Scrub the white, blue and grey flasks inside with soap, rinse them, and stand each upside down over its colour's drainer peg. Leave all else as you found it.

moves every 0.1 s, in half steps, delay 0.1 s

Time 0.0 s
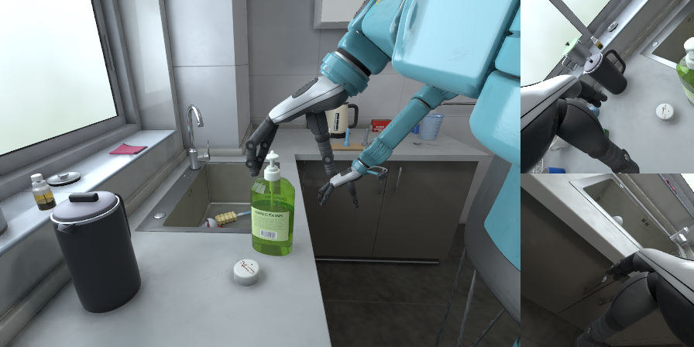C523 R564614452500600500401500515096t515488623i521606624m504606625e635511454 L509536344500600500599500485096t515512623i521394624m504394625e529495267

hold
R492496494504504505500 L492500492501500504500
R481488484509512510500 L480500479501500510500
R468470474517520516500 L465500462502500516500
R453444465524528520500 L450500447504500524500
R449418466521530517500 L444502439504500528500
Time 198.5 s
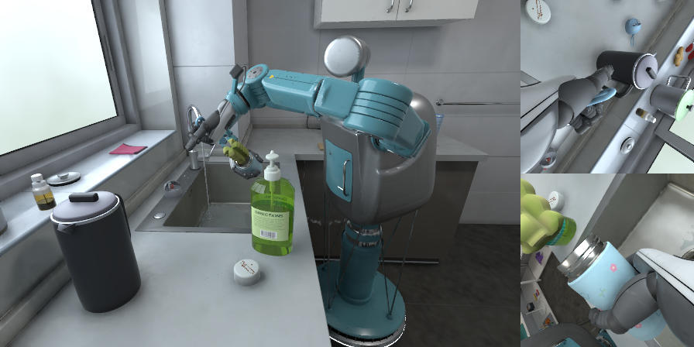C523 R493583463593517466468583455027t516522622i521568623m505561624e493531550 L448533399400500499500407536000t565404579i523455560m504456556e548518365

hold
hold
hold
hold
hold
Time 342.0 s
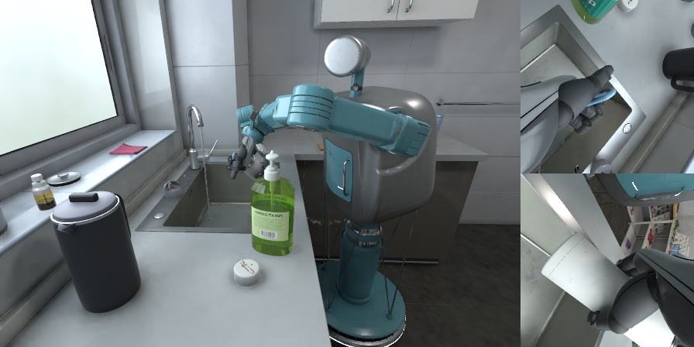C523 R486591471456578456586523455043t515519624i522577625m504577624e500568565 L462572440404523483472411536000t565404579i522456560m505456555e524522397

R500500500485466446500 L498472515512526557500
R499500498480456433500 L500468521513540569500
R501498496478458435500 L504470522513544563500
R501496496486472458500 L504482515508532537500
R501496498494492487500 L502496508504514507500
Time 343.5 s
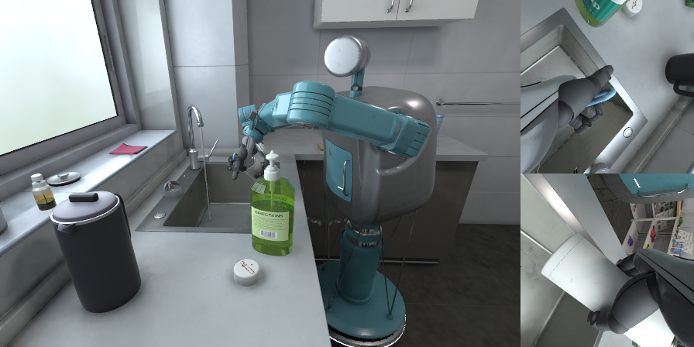C523 R486590471455577456586524454043t515519624i522577625m504577624e500568566 L462572440405524481471411534000t565404579i522456560m505456555e524521397

L502500501
hold
hold
L502498499498496501500
R500500500500496494500 L501494502496496507500
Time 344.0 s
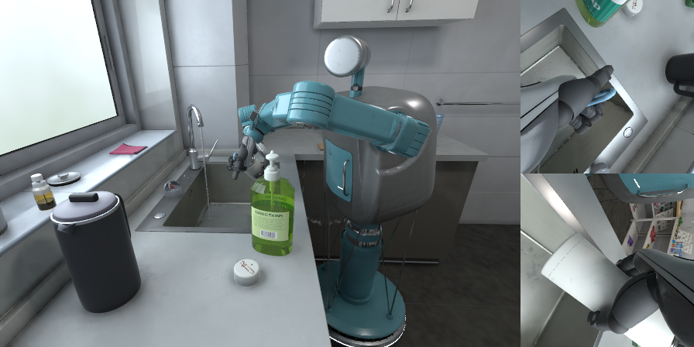C523 R486590471455577456586524454043t515519624i522577625m504577624e500568566 L463572440405524481471411534000t565404579i522456560m505456555e524521397

R500500500495482472500 L499484511502514531500
R499500498486466448500 L495474518509534554500
R499498496480458433500 L498470521515546562500
R501498496480458435500 L502474522520548557500
R501496498486472458500 L504486515518532535500
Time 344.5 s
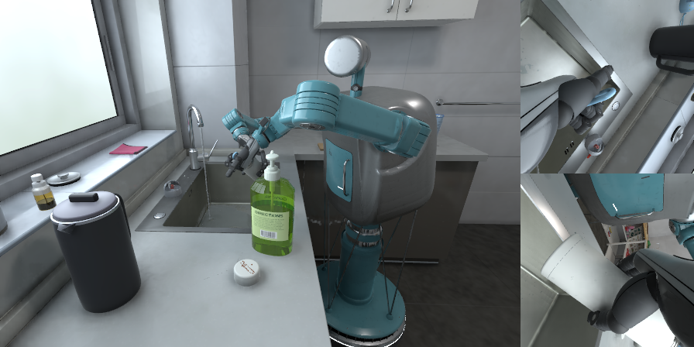C523 R487591471490582444596492472043t515519624i522577625m504577624e499572560 L461566443400492501508406533000t565404579i522455560m505457555e527521391

R501496498494492487500 L502498501511508509500
R500496500506516523500e502484531 L497502476496478478500
R501498502516532552500 L493500450483456455500
R502496501519540563500 L488486427475450440500
R502498501517540562500 L484472411475458438500
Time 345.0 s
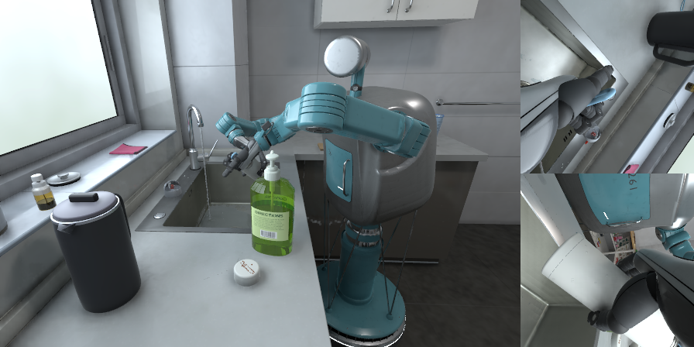C523 R487591470489582444596494471043t515519624i522577625m504577624e499571560 L461565440400493499507405531000t565404579i522455560m504457555e528520388

R502496501509524539500 L475460409485478454500
R502496501503506510500 L471454419499500482500
R501500502495484474500 L473454441514520519500
R500502500485464446500 L481458468525534547500
R501502502480456433500t505535490i498475494m501487496 L498470501528538565500
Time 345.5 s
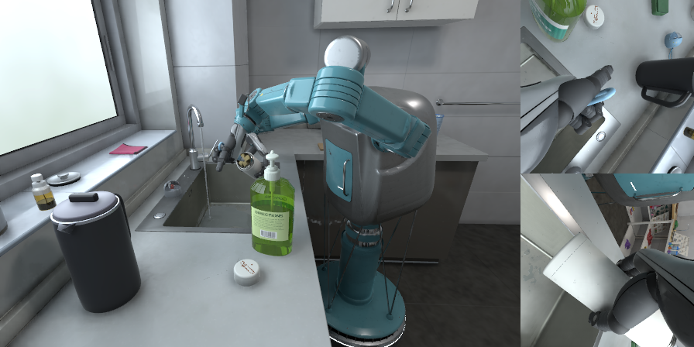C523 R486590471463580453589517458043t514519624i522577625m504578625e499568565 L455556419402517487480409537000t564404579i522455560m504457555e535514381

R502502499481458437500 L515486531525534568500
R502498499485474461500 L530512562513520546500
R500498500495494489500 L532536580498504517500
R501496502507516525500 L526558586486486479500
R501498502517534553500 L517574576478470450500
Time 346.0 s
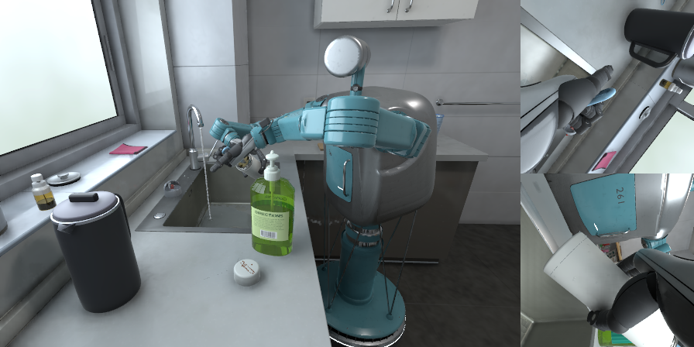C523 R488591470511578439595474484043t516519624i520577625m505577624e498574555 L458554429403475508526406524000t564404579i522455560m504457555e537525372

R501498502520542565500 L514570552478464434500
R501498502517540564500 L514558527481464433500
R502494499509526541500e500472523 L504528499494478454500
R501494498501508510500 L494496477506494484500
R499498498493484475500 L484460450517512524500
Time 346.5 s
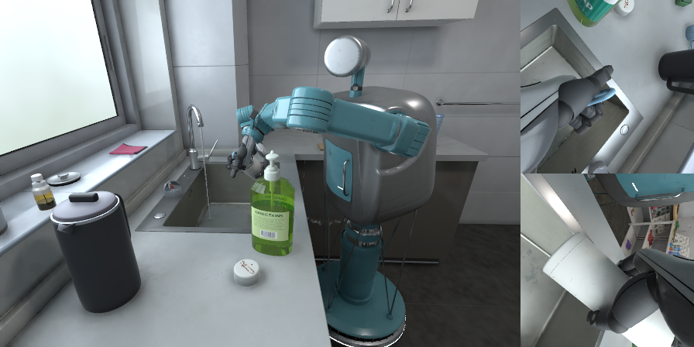C523 R486591471456578455586523455043t516519624i520577625m505577624e500567566 L462571439404523483472412538000t565404579i522455560m504457555e524523396

R500500500485464446500 L478430434522526556500
R499500498480458435500 L480412429520534571500
R499500498481460437500 L486410433513534569500
R502500499487474460500 L491432451501526543500
R502500499497492490500 L490462470492512510500
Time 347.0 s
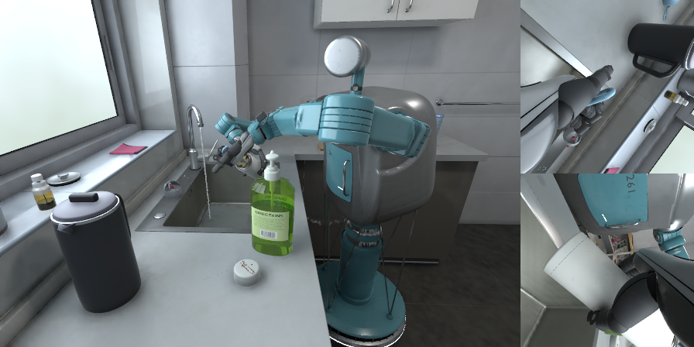C523 R487591470505580440596480480043t516519624i520577625m505577624e498572557 L457552424402480505520405525000t564404579i522455560m504457555e539525370

R501500504509516526500 L490500492486492473500
R500500506517536553500 L492538510485474444500
R500500506520544565500 L508570535485464430500
R501496502517542564500 L524586556489462430500
R500494500509526541500 L532578570497472457500
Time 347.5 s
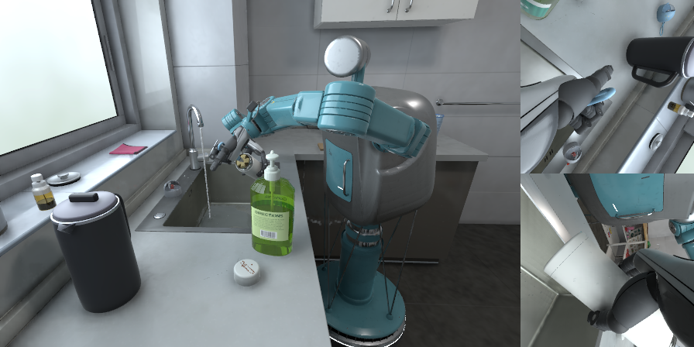C523 R486591471476582448593505465043t515519624i520577625m505577624e499569563 L455556423400506495492407535000t564404579i522455560m504457555e535519378

R500494500501508510500e501486510 L531558576502486491500e459512576
R500498500493484475500 L523528568506508529500
R502498499485468452500 L512502557508524552500
R501498498486474462500 L505494532509522539500
Rt501535489i500475494
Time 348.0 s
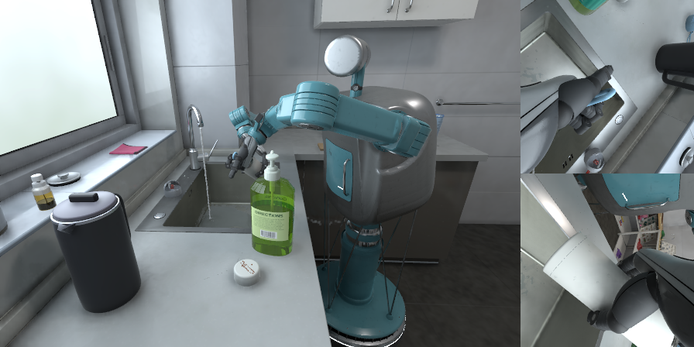C523 R486591471475582448593505465043t516519624i520577625m505577624e499568564 L462568440401505490492406534000t565404579i522455560m504457555e526521393

L503500503
hold
L501502502
hold
hold
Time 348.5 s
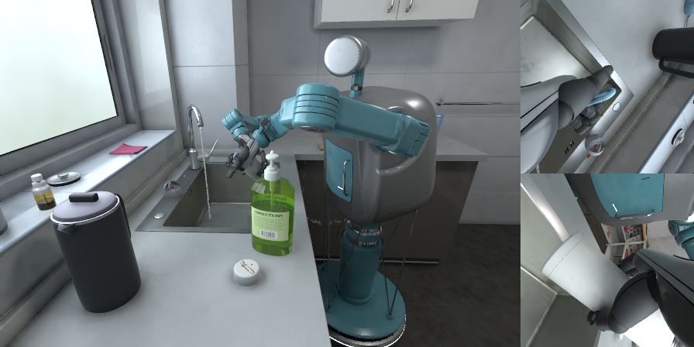C523 R487591471483581445595499469043t516519624i521577625m505577624e499569563 L462567442400499495500405532000t565404579i522455560m504457555e526521392

hold
hold
hold
R499498498509518526500 L502512493489482474500
R499498498516534550500 L503520489480468451500
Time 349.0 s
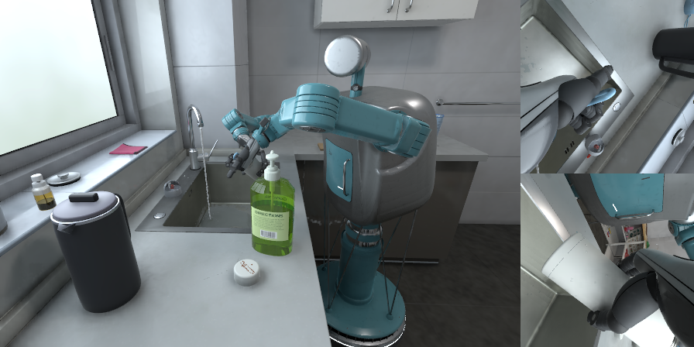C523 R487591471483581445595499469043t516519624i521577625m505577624e499569563 L462567442400499495500405532000t565404579i522455560m504457555e526521392

R502494501511526539500 L503516497486478458500
R502494499503506510500 L501508502497498482500
R499498498493484475500 L496494507512518520500
R499498498486466448500 L496482516524534549500
R499498498480458435500 L501474518526538563500
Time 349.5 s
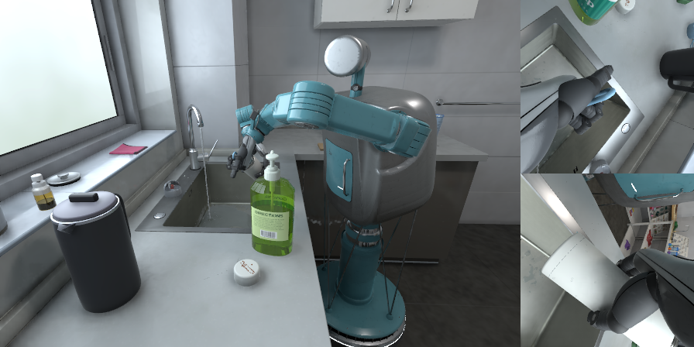C523 R486591471463580452590516459043t516519624i521577625m505577624e499566566 L462570441402516487480409537000t565404579i522455560m504457555e525521396

R501498496480458435500 L506472515524534564500
R501496498486472458500 L509480510514520544500
R501496498494492487500 L507492504500504516500
R502496499506516523500 L499508496486482479500
R500498500516534552500 L495522489478466450500
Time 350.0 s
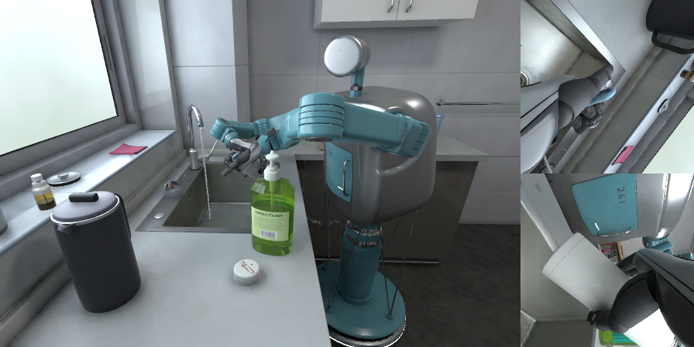C523 R488591470511579439595474484043t516519624i521577625m505577624e498572556 L463563444404475510526406523000t565404579i522455560m504457555e528525386

R501496502520540565500 L498528486478460434500
R500494500517538562500 L503530487483464432500
R502494499509524539500e500470521 L502522493494476454500
R500496500503508510500 L502510499504492484500
R498498501493484475500 L500494506515512523500
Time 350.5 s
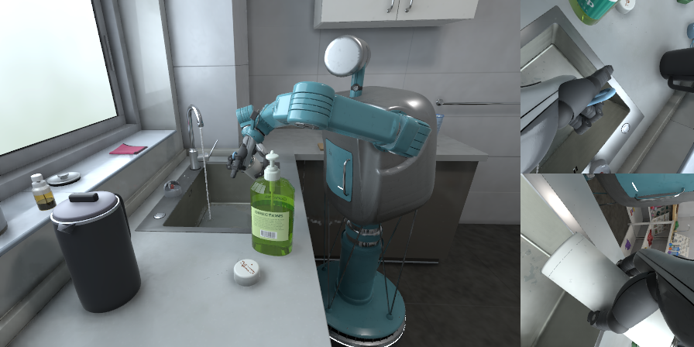C523 R486591471458579454588521456043t516519624i521577625m505577624e499564567 L462571440403520484476411538000t565404579i522455560m504457555e524521398

R499498498485466446500 L499478511521526552500
R499498496480456433500 L502470516519534567500
R499498496480458435500 L507468519514536567500
R501498498486472458500 L506480515508526543500
R503498497494492487500 L504494507497510511500
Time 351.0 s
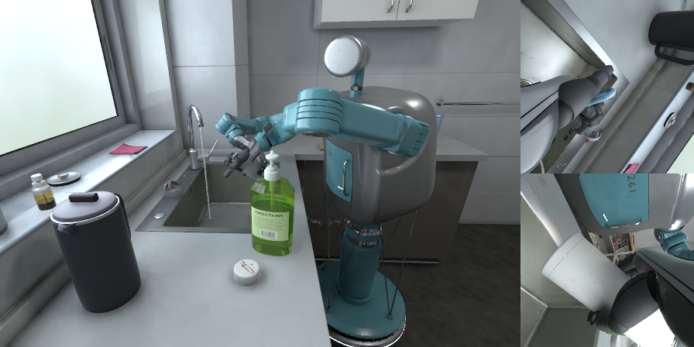C523 R487591471504580441596481480043t515519624i521577625m505577624e498570558 L462564444402481506520406526000t565404579i522455560m504457555e527524388

R502496499506516523500 L498510499489488474500
R501496502516534552500 L493526489483470447500
R501494502520540565500 L498532484483460432500
R502496499517538562500 L503532482488458433500
R499494498509524539500 L507520488497470457500
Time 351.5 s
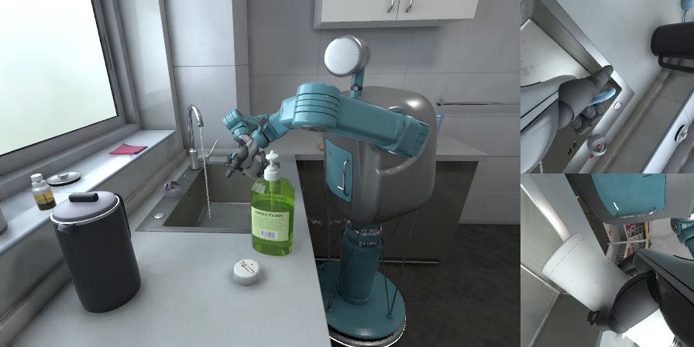C523 R486591471475582449593506464043t516519624i521577625m505577624e499567565 L461569442400506495493407536000t565404579i522455560m504457555e526521393

R500496500503506510500 L505506496503486489500
R500498500495484474500 L502488506507508527500
R499500498485466446500 L500474515511526555500
R499500496480458433500 L501468520512540567500
R501498496478458435500 L502470522511544563500
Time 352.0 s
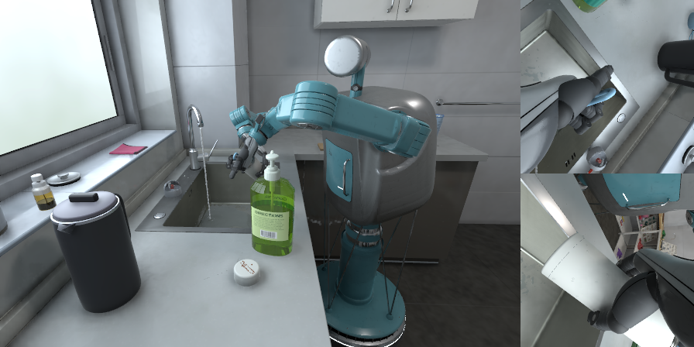C523 R486591471476582448593505465043t515519624i521577625m505577624e499567565 L462568441400504492493406533000t565404579i522455560m504457555e526521394

R501496498486472458500 L503482518508532537500
R501496498494492487500 L502498508504512507500
R502496499506516523500e502480531 L499516496496486472500
R502496501516534550500 L496528485490466447500
R501494502519540563500 L501530481486456435500
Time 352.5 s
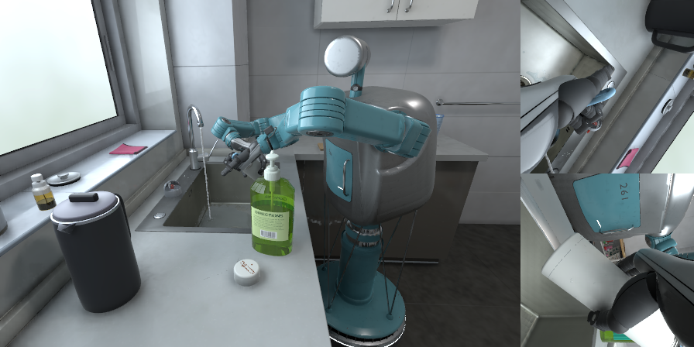C523 R487591470502580440596482479043t515519624i521577625m505577624e498570559 L462565444402484509518405527000t565404579i522455560m504457555e528522388

R500496500517538562500 L507528481487454437500
R501496498509524539500 L507516488489468461500
R502496499503506510500 L506502498493486491500
R500498500495484474500 L500486508501512525500
R499498498485466446500 L495476518507534550500
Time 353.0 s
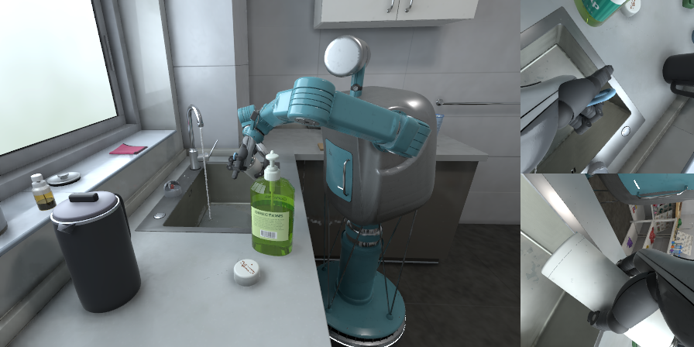C523 R486591471456578455587523455043t515519624i521577625m505577624e499563568 L463571440404520481474410536000t565404579i522455560m504457555e525519399

R499498496480458433500 L498472521515546562500
R501498496478458435500 L502474522520546557500
R501496498486472458500 L504486515516530535500
R501496498495492489500 L502496501509508510500
R502496499506516523500 L495500472496482476500
